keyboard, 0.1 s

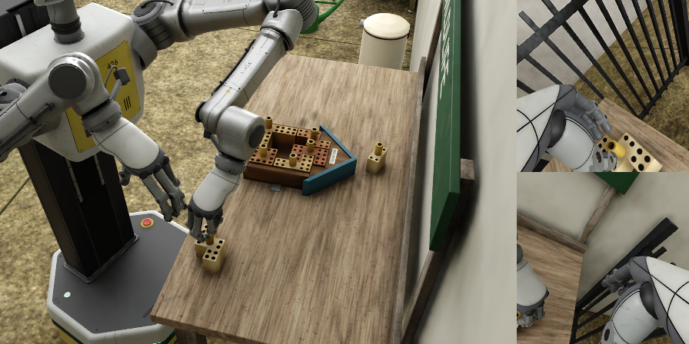R -190 683 655, 0 100 0, 82 0 -58, 104, tips 9 -10 133, 25 112 135, 7 113 135, -11 113 131. L -112 894 751, 0 100 0, 58 0 81, 26, tips 15 -30 135, 26 -72 135, 7 -71 135, -11 -43 71. Camera 994, 0 70 72, 100 1 0

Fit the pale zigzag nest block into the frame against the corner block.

L> a1 f8 x3 thumb 0 -3 0 index 0 2 0
